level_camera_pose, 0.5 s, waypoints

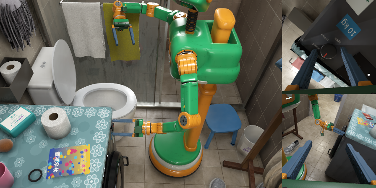R -83 742 1044, 21 41 -89, -94 -16 -30, 80. L -128 967 659, -100 2 4, -1 76 -66, 54. Camera 1751, 0 74 67, 100 0 0
R479685511521541411406484470080 L468742415400502504499576434054

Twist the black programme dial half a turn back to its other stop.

L490741414400501503499575434080
